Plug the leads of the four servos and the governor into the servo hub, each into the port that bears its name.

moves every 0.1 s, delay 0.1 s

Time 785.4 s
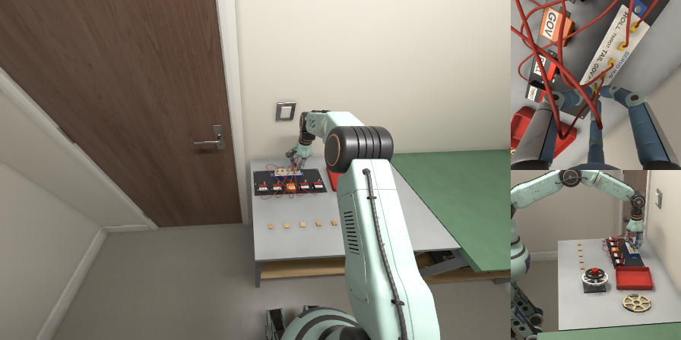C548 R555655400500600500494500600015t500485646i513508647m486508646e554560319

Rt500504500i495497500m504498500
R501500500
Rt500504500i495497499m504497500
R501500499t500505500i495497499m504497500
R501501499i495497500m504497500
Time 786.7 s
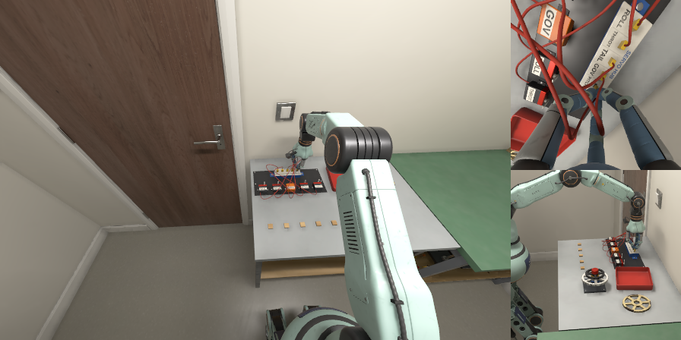C548 R555657401500600501494499600000t500494647i505503648m494505648e554560320

R499513499
hold
hold
R498513499
R498512499
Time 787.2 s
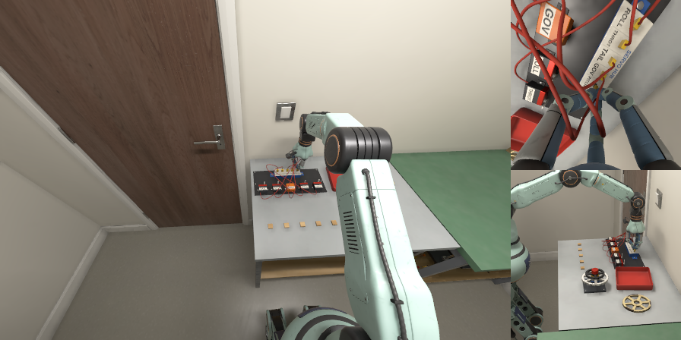C548 R556657401500600501494499600000t500494647i505503648m494504647e554561320

R498508499
R498503499
R499502499
hold
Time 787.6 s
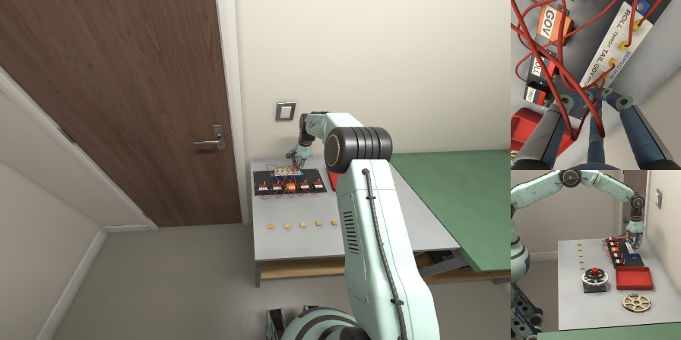C548 R555657400500600500494500600000t500494647i505503649m494504647e554560320

hold
hold
R499505500
R499508500
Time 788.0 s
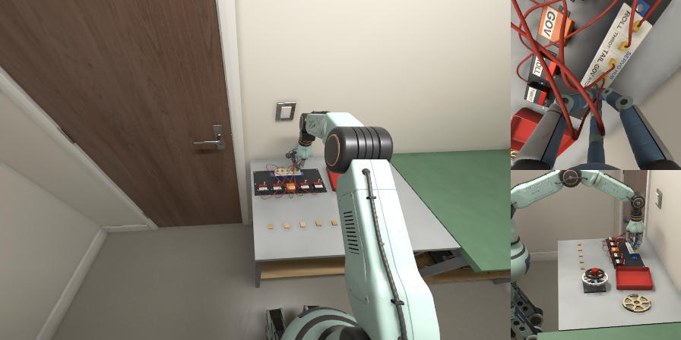C548 R555656400500600500494500600000t500494647i505503649m494504647e554560320

R500509500
R500511499
R499513499
R499515499
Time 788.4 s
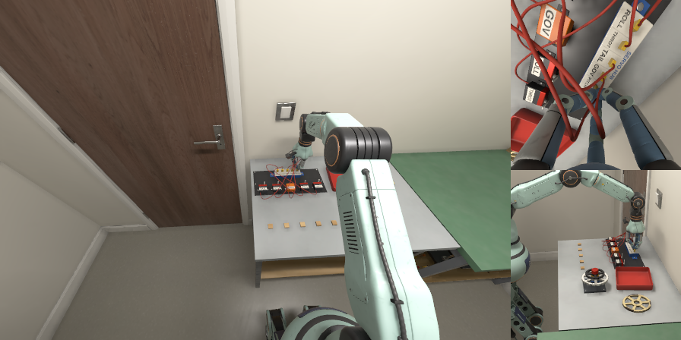C548 R555657401500600501494499600000t500494647i505503649m495504647e554561320

R499516500
R500518500
hold
hold
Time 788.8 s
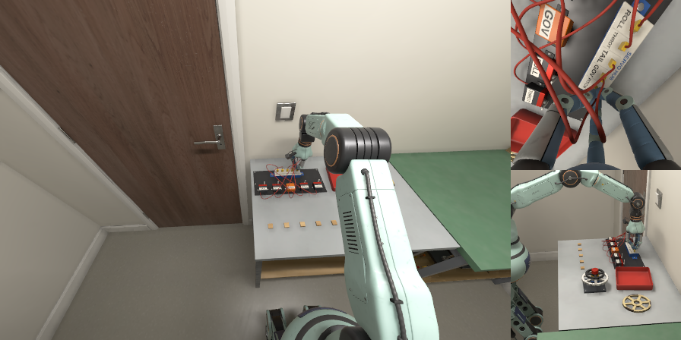C547 R555658401500600501494499600000t500494647i505503648m495503647e554561321

R500517500
hold
R501512500
R501508500
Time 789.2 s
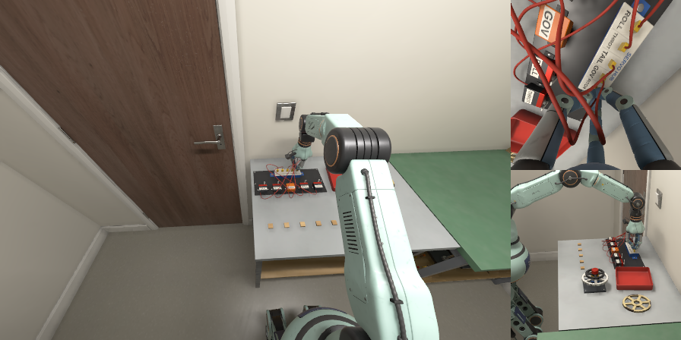C547 R555658401500600501494499600000t500494647i506503649m495503647e554561321

R501504500
R501500500
R501499500
hold
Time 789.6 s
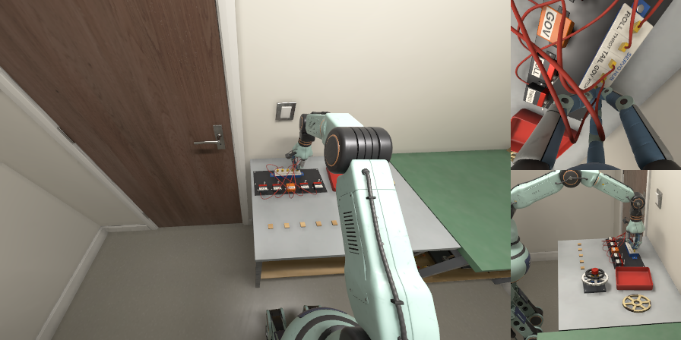C548 R555657400500600500494500600000t500494648i506503649m495503647e554560320

hold
Rt500512493i484491489m514492491
Rt500502497i495498494m503498496
R500501500t500491499i507505497m492504499
Rt500487499i511507498m487507500
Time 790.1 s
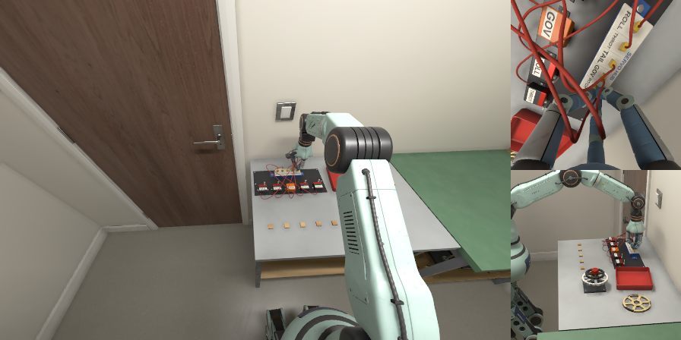C548 R555657400500600500494500600000t500493647i507503648m495503646e554560320

Rt500487500i511508499m487507501
Rt500493500i508505501m492505501
Rt500498500i503502500m497502500
hold
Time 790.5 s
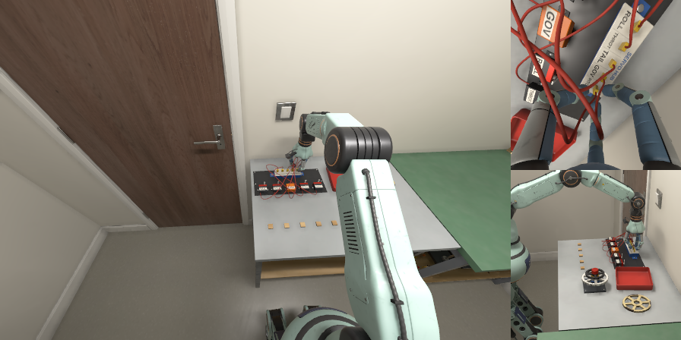C548 R555657400500600500494500600025t500480646i518510646m482510647e554560320

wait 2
R500497500
R500491500
R500482500
R500473500
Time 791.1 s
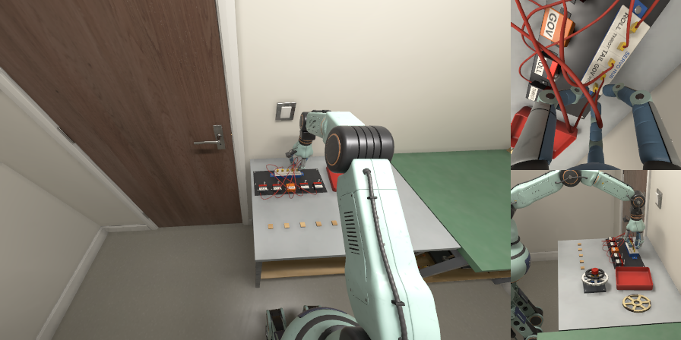C548 R555654400500600500494500600025t500480646i517510646m482510646e554559319

R500464497
R501458492
R501460482
R502467469
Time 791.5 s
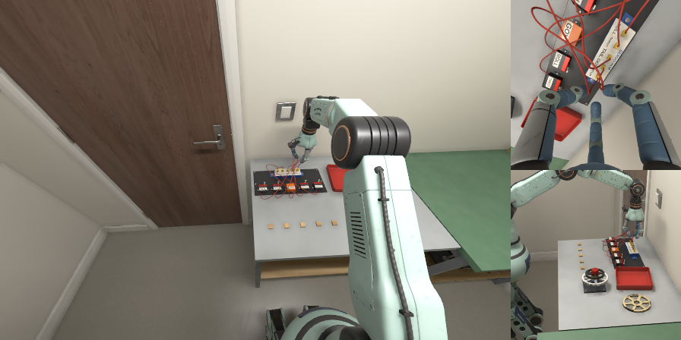C548 R556638397500600500494500600025t500480646i517510646m482510646e554552315

R502475459
R502483454
R502491464
R501496483
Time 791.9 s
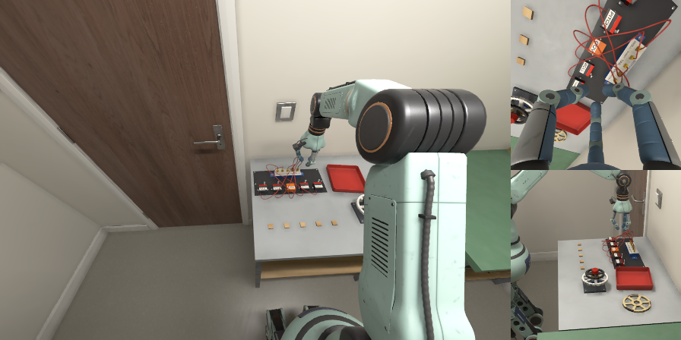C548 R556628380500600501494499600025t500480646i517510646m482510646e554534301

R500500497
hold
hold
R501495479t500487500i511506500m489506500
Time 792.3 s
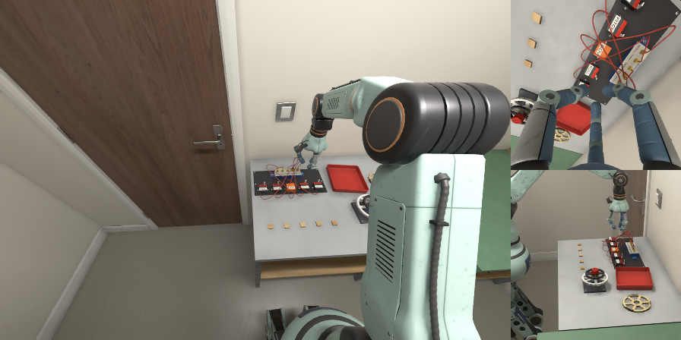C548 R557628378500600500494500600025t500480646i517510646m482510646e554531297

R502490461t500477500i520511500m480511500
R502490462m482510500
R502493472
R501496482i505503500
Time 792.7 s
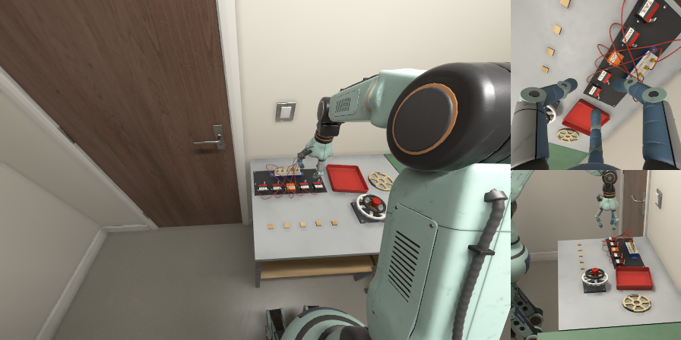C548 R557624365500600500494500600065t500459647i534520646m465520647e554523288

R500498489
R500499495
hold
hold
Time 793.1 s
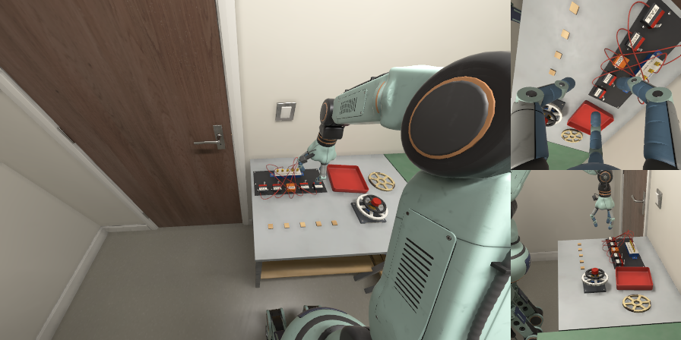C548 R558623360500600500494500600070t500457646i537521646m463521646e554520283

hold
hold
hold
hold
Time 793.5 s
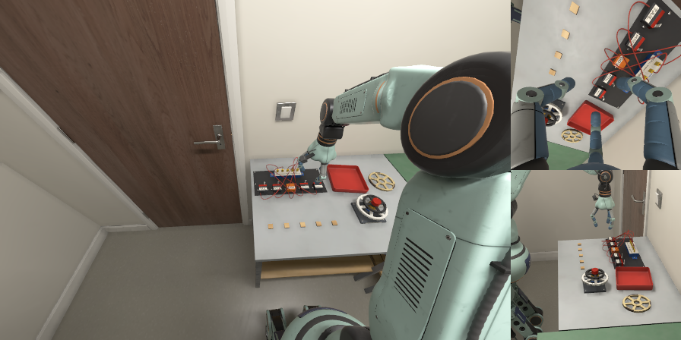C548 R558623360500600500494500600070t500457646i537521646m463521646e554520283

hold
hold
hold
hold
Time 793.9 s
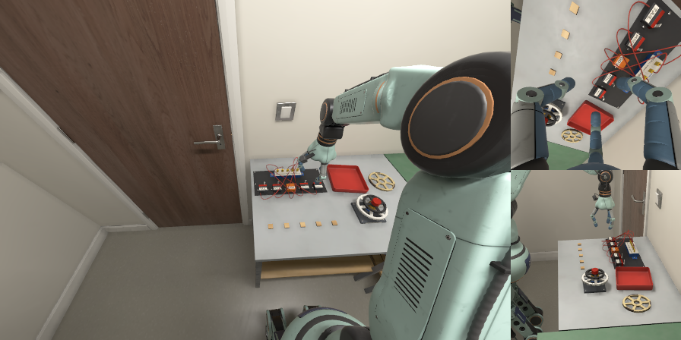C548 R558623360500600500494500600070t500457646i537521646m463521646e554520283

done
